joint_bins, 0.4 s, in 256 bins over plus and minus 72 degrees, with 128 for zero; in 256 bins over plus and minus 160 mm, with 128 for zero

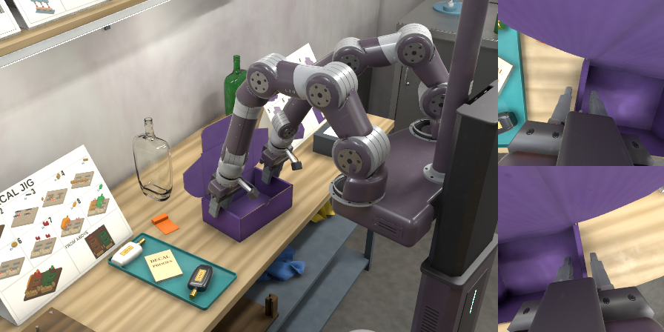R joints -31 33 60 56 -35 22 63, 477 7 863, 29 -8 -95, -2 -100 7, 35. L joints 7 33 50 81 -57 -1 49, 483 234 858, 30 1 -96, -1 -100 -2, 35. Torso joints 778. Base. Camera -523 1204 1882, 57 -63 -53, -74 -67 -1

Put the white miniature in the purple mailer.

143 109 120 154 160 135 84 99 142 128 110 131 229 159 55 95 128 128 128 128
